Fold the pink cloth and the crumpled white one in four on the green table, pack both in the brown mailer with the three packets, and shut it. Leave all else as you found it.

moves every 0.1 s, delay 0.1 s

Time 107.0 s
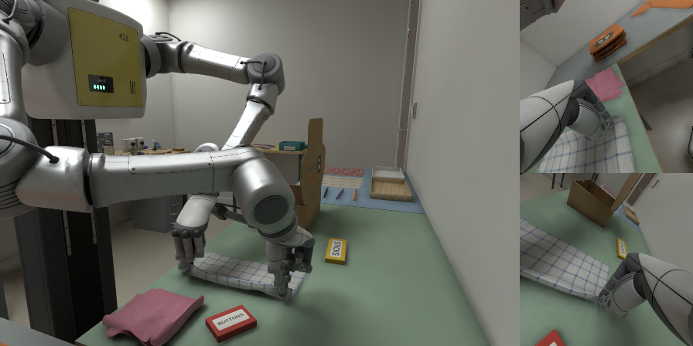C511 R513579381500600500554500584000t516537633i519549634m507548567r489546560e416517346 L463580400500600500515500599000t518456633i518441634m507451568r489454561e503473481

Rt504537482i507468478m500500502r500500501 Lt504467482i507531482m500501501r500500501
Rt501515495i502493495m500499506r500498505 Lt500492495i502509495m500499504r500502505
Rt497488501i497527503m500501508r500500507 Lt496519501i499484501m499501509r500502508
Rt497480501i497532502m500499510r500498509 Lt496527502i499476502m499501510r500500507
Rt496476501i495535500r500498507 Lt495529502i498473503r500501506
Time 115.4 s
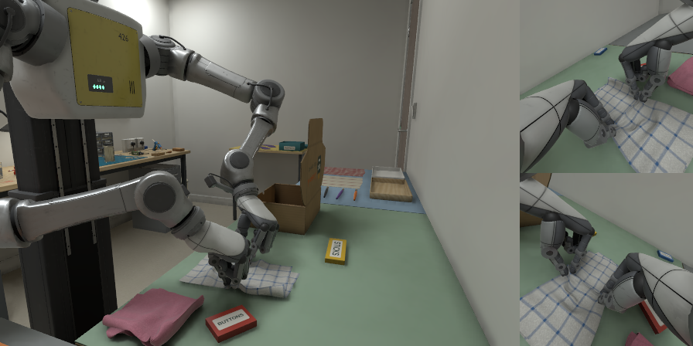C511 R486582390503597526600500491000t517542634i518555636m507547570r489545562e373543365 L495583411483597480422499563000t516468633i520453633m507452568r489453560e504488511

Rt506544474r500502499 Lt506455478
Rt506544474 Lt506455478
Rt506544474 Lt506455478
Rt506544474 Lt506455478
Rt506544474 L499501501t506455478
Rt506544474 Lt506455478
Rt506544474 Lt506455479
Rt506544474 Lt506455479
Rt506544474 Lt506455479i509537472
Rt506544474 Lt506455478
Rt506544474 Lt506455478
Rt506544474 Lt506455478
R498497500t506544474 L498497501t506455478
R494482502t506544474 L495482502t506455478
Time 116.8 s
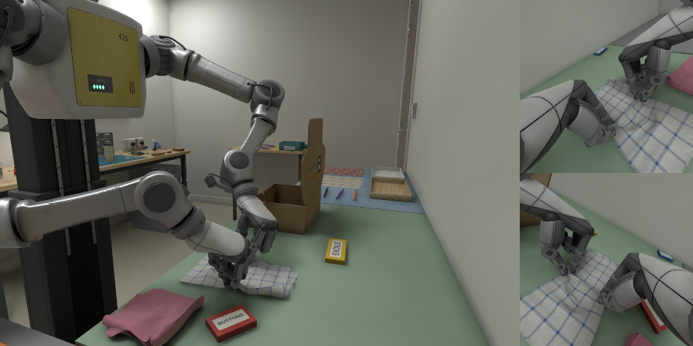C511 R486582390503597526600500491000t517542634i518555636m507548568r489547560e373543365 L495582412483597480422499563000t516468634i519452633m507452568r489453560e504488511

R491466504t506544474 L492467503t506455478e508477502
R488460505t506544474 L488460505t506455478e510470503
R487460506t506544474 L486460506t506455478e509470503
R486461507t506544474 L486461506t506455478e507473503
R487464506t506544474 L487464506t506455478e506473502
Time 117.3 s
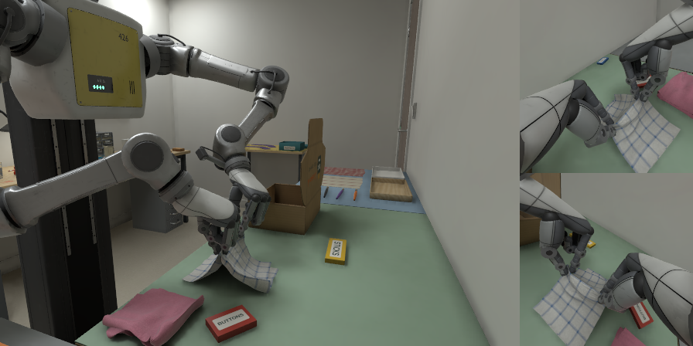C511 R481564392503597526600499491000t517542634i518555636m507548568r489547560e372542362 L490564414484597480422500563000t516468634i519452633m507452568r489453560e508477513

R494472503t506544474 L494472503t506455478
R504482499t506544474 L503483499t506455478
R516502493t506544474 L516502493500501500500t506455478
R525519490t506544474 L526518490t506455478
R528526489t506544474 L528526489t506455478e497514493
